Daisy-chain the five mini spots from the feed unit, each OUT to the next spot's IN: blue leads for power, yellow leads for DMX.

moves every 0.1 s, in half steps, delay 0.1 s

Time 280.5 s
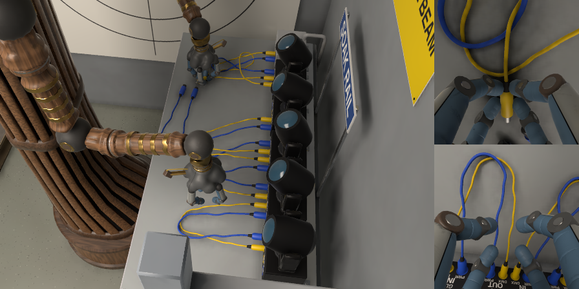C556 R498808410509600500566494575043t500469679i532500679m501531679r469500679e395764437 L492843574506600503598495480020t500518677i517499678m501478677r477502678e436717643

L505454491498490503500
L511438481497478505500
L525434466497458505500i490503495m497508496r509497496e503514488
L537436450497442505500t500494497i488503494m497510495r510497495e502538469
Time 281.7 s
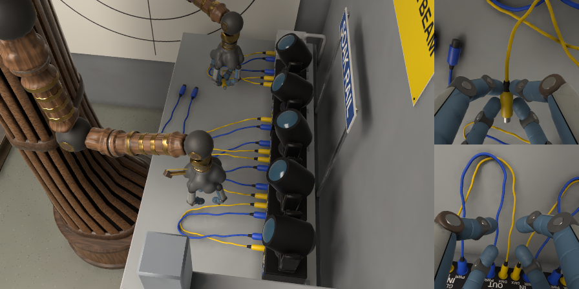C556 R498808410509600500566494575043t500469679i532500679m501531679r469500679e395764437 L513819547492600495555509583020t500518678i517499678m502478677r477501678e442736619

L545500441491424507500m496511495
L546500442490424506500
L546502442485426505500i486504492m496511494
L545508441484426504500
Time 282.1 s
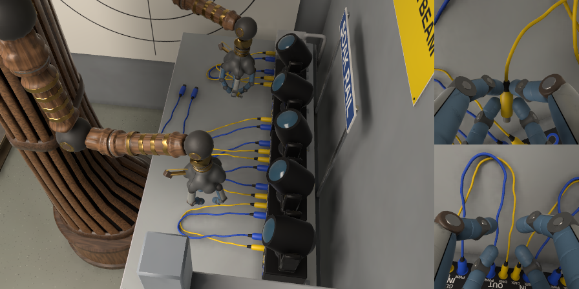C556 R498808410509600500566494575043t500469679i532500679m501531679r469500679e395764437 L524819533490598483500517599021t500518678i517499678m501478678r477501678e444744603

L544520442483426501500e490524450
L543530447484432500500
L541534462487452499500
L536532475492470498500
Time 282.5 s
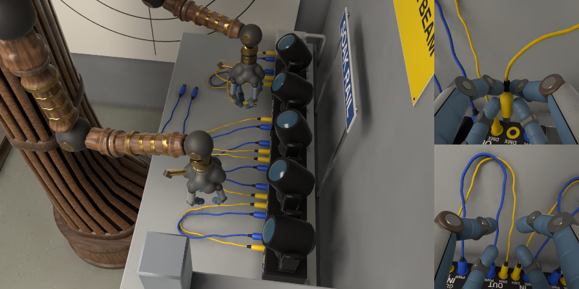C556 R498808410509600500566494575043t500469679i532500679m501531679r469500679e394764437 L534824520499595468448527581020t500518678i517499678m501478677r477501678e443750592

L528522489496486495500i487504493m495511495r513495494
L517512494498496496500
L507504500
Lt500496498i491504496m494507497r508495496
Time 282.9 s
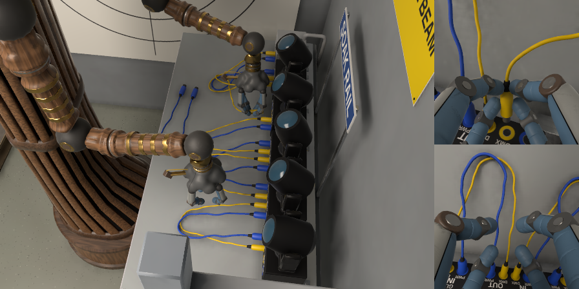C556 R498808410509600500566494575043t500469679i532500679m501531679r469500679e395764437 L541830516504594465437530572021t500518678i517499678m501478678r477501678e445750588

hold
Li491505495m494507496
L501498498501500498500t500495497
L511500497499500495500
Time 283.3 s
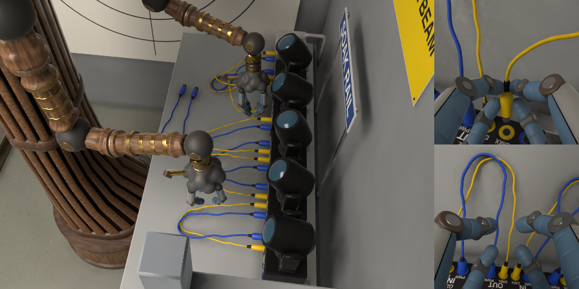C556 R498808410509600500566494575043t500469679i532500679m501531679r469500679e394764437 L541830517505593465437530572021t500518678i517500679m501478678r477501678e445750588

L522502499499500490500
L523502500499500490500m494508496r510495495
L520498498t500494497i489504494m494510495r511495494
L515498498499500497500t500493496i487504493m494511494r512495493
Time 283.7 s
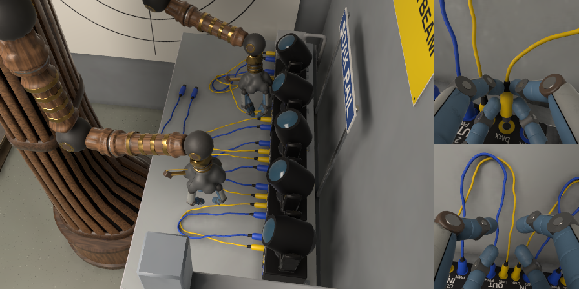C556 R498808410509600500566494575043t500469679i532500679m501531679r469500679e395764437 L546830516509593464439534572021t500518678i517500678m501478678r477501678e446749587

L513498498t500492496r513495493
L510498499498500499500
L508496498t500494497i489505494m493509496r510495495
L510498499t500493496i488505493m493510495r511493494
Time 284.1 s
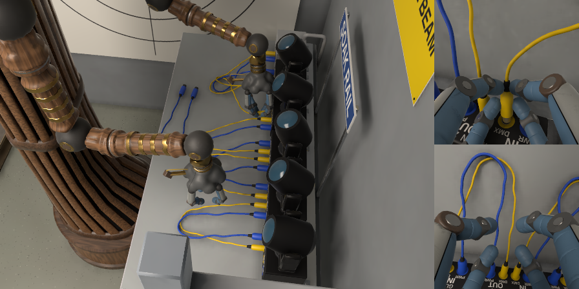C556 R498808410509600500566494575043t500469679i532500679m501531679r469500679e394764437 L549830516510593464439535571021t500518678i517500678m501478677r478502677e449748587

L513498498t500492496i487504493m493511495r512493494
Lr512492494
Li487504493m494510495r511490494
hold
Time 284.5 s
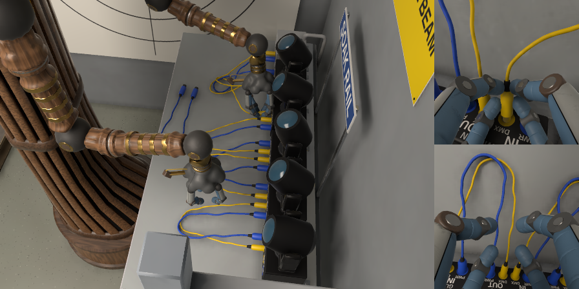C556 R498808410509600500566494575043t500469679i532500679m501531679r469500679e395764437 L549830516512592463438536570021t500518678i517500678m501478678r480504677e449748587

Li487505493m493511494r508489495
L504498500500506500500t501488493i482505489m493516491r512488492
L504498500499502490500t501478486i468504477m494529480r526488482
L504498500499498483500t501470478i457504464m494541468r538489470
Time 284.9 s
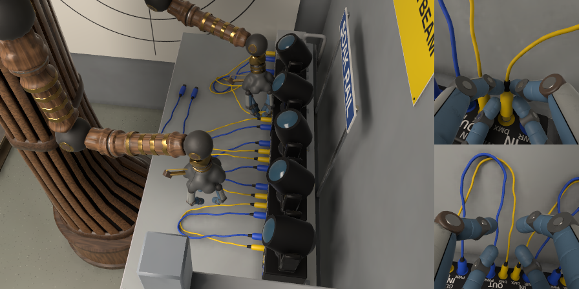C556 R498808410509600500566494575043t500469679i532500679m501531679r469500679e395764437 L550830516513592463438536570021t500518678i517500678m501478678r481504677e448749587

L502496501497496477500t501470478r538489470
L502494501496492475500e441526490
L503490502496490475500t501471479
L507486504496492475500i458506465r537488470
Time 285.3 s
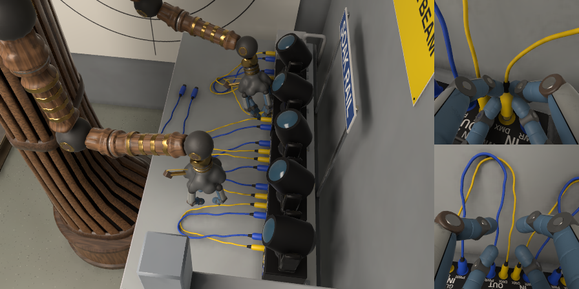C556 R498808410509600500566494575043t500469679i532500679m501531679r469500679e395764437 L550831515527589462442546567017t500516676i516499677m502480676r482504676e436754585

L512484503t501472480i458507465m492536472
L519482504
L522482506501498494500i458502466m496536471r537496470
L525482505
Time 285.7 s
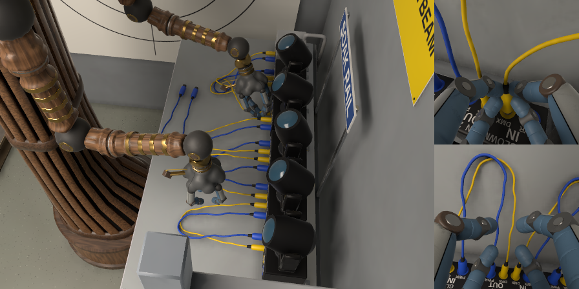C556 R498808410509600500566494575043t500469679i532500679m501531679r469500679e395764437 L550830515536585462444552565013t500516676i516498677m505484675r483505675e429757582

L529482506
L527490505r532491473
L530490504
L533490503
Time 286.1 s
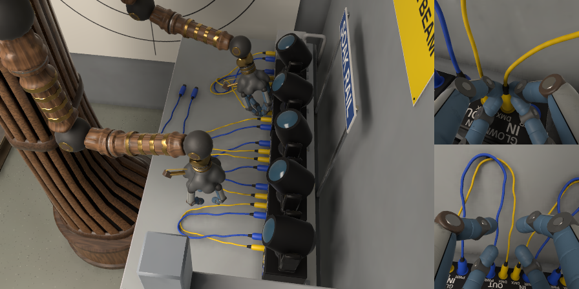C556 R498808410509600500566494575043t500469679i532500679m501531679r469500679e395764437 L552828516536585463445552565010t500516676i516498677m507486674r488509673e432756583

hold
L532490505498496492500
hold
hold
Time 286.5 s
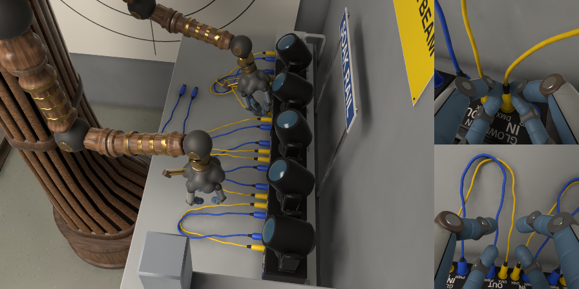C556 R498807410509600500566494575043t500469679i532500679m501531679r469500679e395764436 L552828516535586462444552565010t500517676i516498677m508487673r488510673e433756584

L520494502t500485491i476501485m496518488r517495488
L506494501t500499500i499500500m500500501r501500500
L500496500t500501500i501500500m500499500r499500500
L494500499t500501500i501500500m500498500r498500500
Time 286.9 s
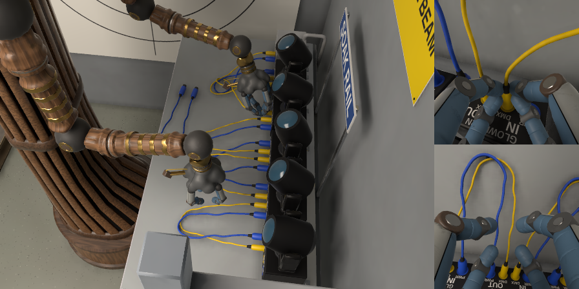C556 R498808410509600500566494575043t500469679i532500679m501531679r469500679e395764436 L552828516537585462445553565011t500518677i517499677m508487674r487510673e431757583

Lt500501499i500499499m500497499r498500499
L494498499t500498499i498500499m500501499r502500499
L492490502t500504499i504500499m500496500r496499500
L485482505502500501500t500509501i511501500m497490503r490495503
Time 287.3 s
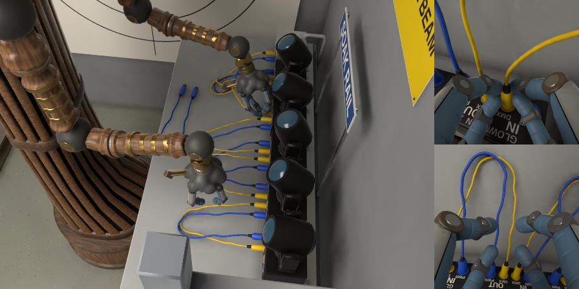C556 R499808410509600500566494575043t500469679i532500679m501531679r469500679e395764437 L552828516539584463445554564016t500520677i519498678m507485673r485510674e428758581

L474468505505500503500t500512501i511501501m495488504r488493504e488504500
L462456505513498505500t500506502i506501502m494491504r491493504
L448450506522494511500t500503501i505501501m496492503r492495503
L437452504525490513500
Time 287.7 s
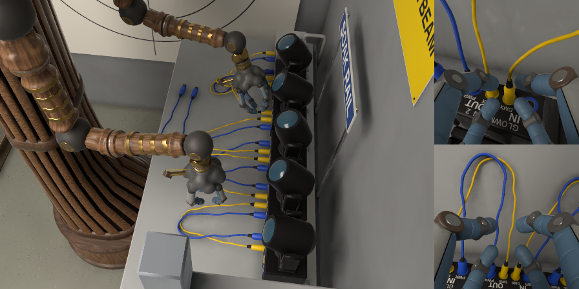C556 R498808410509600500566494575043t500469679i532500679m501531679r469500679e395764437 L546822517537587467444550566037t500530678i528499678m503474677r475503677e423760579

L444470508519486511500m499496501r496498501
L455488513513484510500
L461498514509484508500e473508468
L463498515508482507500m499499500e467508457
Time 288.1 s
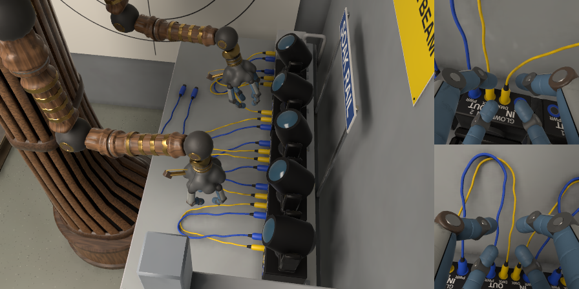C556 R498808410509600501566494575043t500469679i532500679m501531679r469500679e395764437 L535815519533593482434536566042t500531679i531500678m501469679r470500679e416762571

L464496513506482506500r499500500e477504479
L459496515506480506500e494498534
L444502527507474509500e502492578
L434504533506468510500e496492570
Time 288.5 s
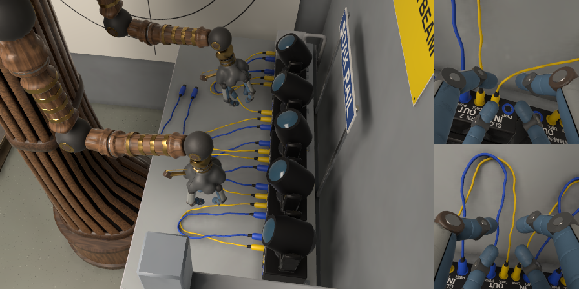C556 R498808410509600501566494575043t500469679i532500679m501531679r469500679e395764437 L528814522531595491424530557043t500531679i531500678m500469679r469500679e411763570

L431504533504464512500
L421504535504456516500
L409504539503450518500e498482566
L402502544502444515500e512470598
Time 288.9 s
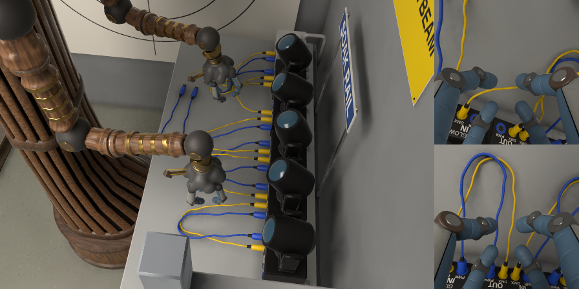C556 R498808410509600500566494575043t500469679i532500679m501531679r469500679e395764437 L512816530524597502408521534043t500531679i531500678m500469679r469500679e408761584

L399502549501442514500e513462603
L398502551499442513500e509456603
L399502549499442509500e507450602
L401504548499442506500e500448593
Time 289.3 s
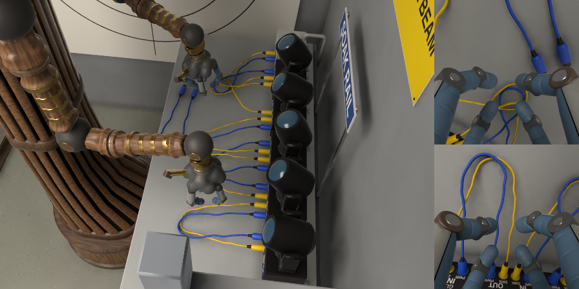C556 R498808410509600501566494575043t500469679i532500679m501531679r469500679e395764437 L489817540512599510401513492043t500531679i531500678m500469679r469500679e409752608

L406504544498446503500e496448581
L427504533498460503500e499458560
L453502521500474504500e505470538
L479500508501486503500e509486517
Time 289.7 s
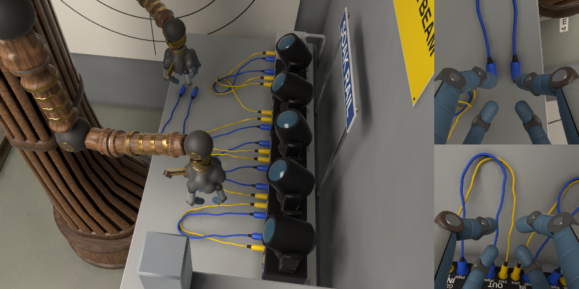C556 R498808410509600500566494575043t500469679i532500679m501531679r469500679e395764437 L469818550506599513411511455043t500531679i531500678m500469679r469500679e408741627

L493500500e507496504
hold
hold
L498514499496500500500e514490511
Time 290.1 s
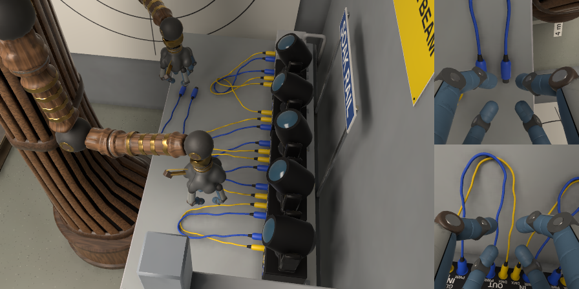C556 R498808410509600500566494575043t500469679i532500679m501531679r469500679e395764437 L467818551504599513414510450043t500531679i531500678m500469679r469500679e409739629

L498534499492500502500e529478522
L498556499486500503500e539468528
L500570500484500504500e526474523
L500568500486502503500
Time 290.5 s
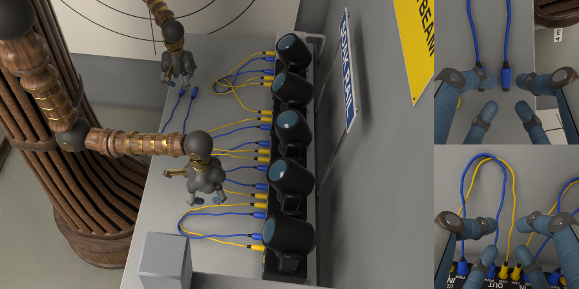C556 R498808410509600500566494575043t500469679i532500679m501531679r469500679e395764437 L467826551502600508414506449043t500531679i531500678m500469679r469500679e414735633

L497558498489502503500
L495546497493500500500
L497534498t500498500i498500500m500502500r503500500
L498520499t500496500i496500500m500504500r505500500
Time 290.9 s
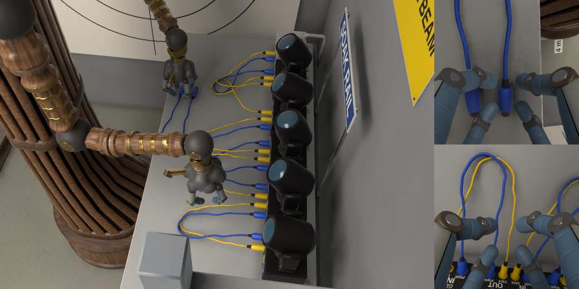C556 R498808410509600500566494575043t500469679i532500679m501531679r469500679e395764437 L466839550500600500414500450043t500531679i531500678m500469679r469500679e414735633

L500512500t500496500m500504500
Lt500496500i496500500m500505500r505500500
Lt500496500i496500500m500499500r500499500
Lt500496500i496500500m500499500r500499500
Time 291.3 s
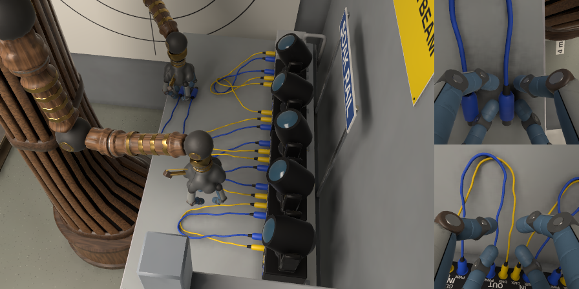C556 R498808410509600500566494575043t500469679i532500679m501531679r469500679e395764437 L467843550500600500414500450035t500527679i528500678m500472679r472501679e414735633

Lt500496500i496500500
Lt500496500i496500500
Lt500496500i496500500
Lt500496500i495500500
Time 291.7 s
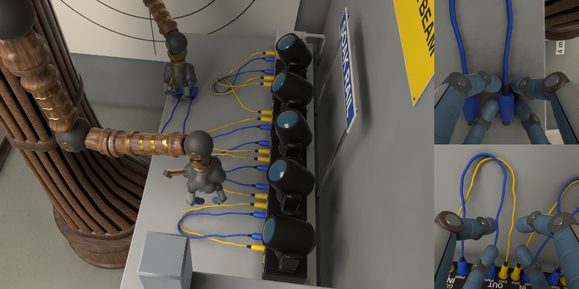C556 R498808410509600500566494575043t500469679i532500679m501531679r469500679e395764437 L467843550500600500414500450032t500522679i523500679m501471679r472500679e414735633

Lt500496500i495500500
Lt500496500i495500500
Lt500500499i499500499m499501499r502500499
Lt500497498i494500497m499507497r508500497
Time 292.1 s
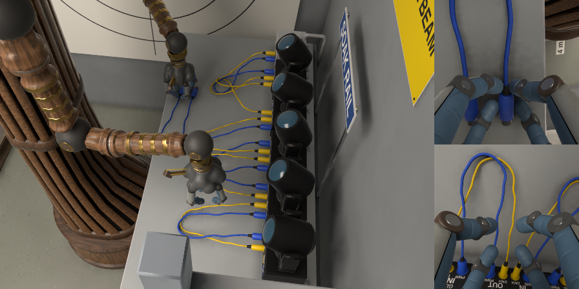C556 R498808410509600500566494575043t500469679i532500679m501531679r469500679e395764437 L467843550500600500414500450028t500518679i519500679m501471679r472500679e414735633

Lt500493496i489501493m500513494r513500494
Lt500490495i485500492m500515493r516500492
hold
hold
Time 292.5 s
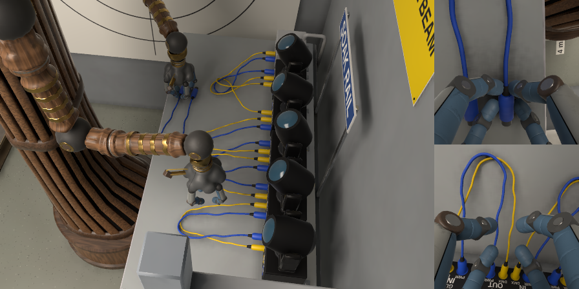C556 R498808410509600500566494575043t500469679i532500679m501531679r469500679e395764437 L467843550500600500414500450023t500516678i518499678m501474677r475501678e414735633

Lr512498494
L498490499
L498476499
L505460499500504500500
